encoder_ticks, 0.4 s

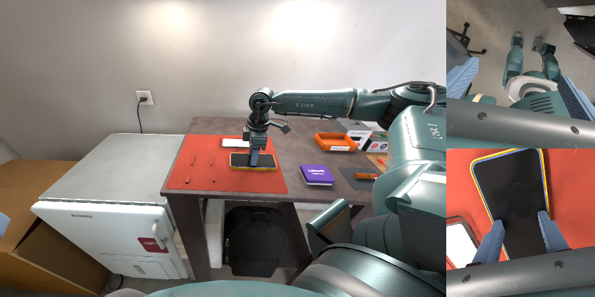R joints 110 70 -114 106 -85 83 -22, 426 -357 26, 0 1 -100, -83 55 0, 48. L joints 146 44 -95 121 -38 98 -101, 250 144 278, 0 0 -100, 0 -100 0, 110. Torso joints 480. Base. Head -30 38. Camera 104 -44 400, 68 -40 -61, -51 -86 0
3300,2841,750,3259,1086,2989,1802,48,3712,2552,964,3430,1619,3163,900,110,480,0,0,2048,1702,2475

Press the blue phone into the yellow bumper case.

3273,2837,742,3251,1072,2960,1798,48,3709,2547,963,3425,1616,3162,898,110,480,0,0,2048,1703,2475
